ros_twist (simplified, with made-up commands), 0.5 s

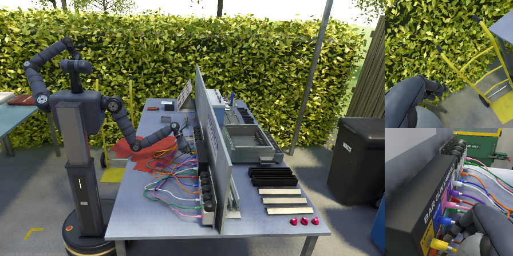R -37 -749 123, -3 -57 -82, -100 5 0, 5, tips 15 33 124, 16 61 126, 6 45 63, -10 43 56, -22 41 51. L 531 142 588, 0 0 -100, -100 0 0, 96, tips 15 12 123, 21 -106 124, 4 -106 125, -13 -107 122, -28 -104 102. Base. Camera -1543 -630 1081, 89 -7 -45, -6 -100 4

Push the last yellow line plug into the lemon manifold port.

right_twist: {linear: {x: 0.000, y: 0.000, z: 0.000}, angular: {x: 0.00, y: 0.00, z: 0.00}}
right_gripper: {position: 0.000}
right_thumb: {thumb_x: 0.008, thumb_y: 0.057, thumb_z: -0.026}
right_index: {index_x: 0.011, index_y: -0.054, index_z: -0.028}
right_middle: {middle_x: 0.000, middle_y: -0.002, middle_z: 0.005}
right_ring: {ring_x: 0.000, ring_y: -0.003, ring_z: 0.005}
right_little: {little_x: 0.000, little_y: -0.002, little_z: 0.002}
left_twist: {linear: {x: 0.000, y: 0.000, z: 0.000}, angular: {x: 0.00, y: 0.00, z: 0.00}}
left_gripper: {position: 0.096}
left_thumb: {thumb_x: 0.000, thumb_y: 0.000, thumb_z: 0.000}
left_index: {index_x: 0.000, index_y: 0.000, index_z: 0.000}
left_middle: {middle_x: 0.000, middle_y: 0.000, middle_z: 0.000}
left_ring: {ring_x: 0.000, ring_y: 0.000, ring_z: 0.000}
left_little: {little_x: 0.000, little_y: 0.000, little_z: 0.000}
cmd_vel: {linear: {x: 0.000, y: 0.000}, angular: {z: 0.000}}
